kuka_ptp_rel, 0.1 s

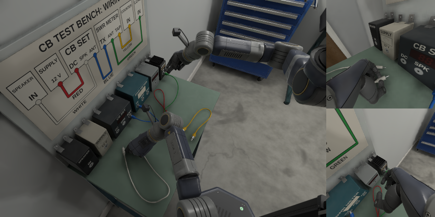R joints 73 66 -86 94 47 -63 107, 569 -356 1019, 45 50 -74, 39 -85 -34, 12, tips 17 28 106, 17 66 108, 6 43 74, -10 40 66, -21 39 60. L joints -31 36 -24 53 -31 -88 133, 553 -24 861, 43 -13 -89, -31 -95 0, 0, tips 19 -36 105, 19 -56 107, 7 -43 72, -10 -40 63, -21 -39 57. Torso joints 670. Base. Camera 270 230 1602, 29 -53 -80, -88 -47 -1

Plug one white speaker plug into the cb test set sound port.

R: GRIP(12.4)
L: PTP_REL {A1 0.07, A2 0.12, A3 0.06, A4 0.91, A5 0.00, A6 -0.78, A7 -0.65}
L: GRIP(0.3)
L: SET_thumb({thumb_x -0.7, thumb_y 3.6, thumb_z 3.3})
L: SET_index({index_x -1.0, index_y -3.0, index_z 2.9})
L: SET_middle({middle_x 0.0, middle_y -0.1, middle_z -0.9})
L: SET_ring({ring_x 0.0, ring_y 0.0, ring_z -1.0})
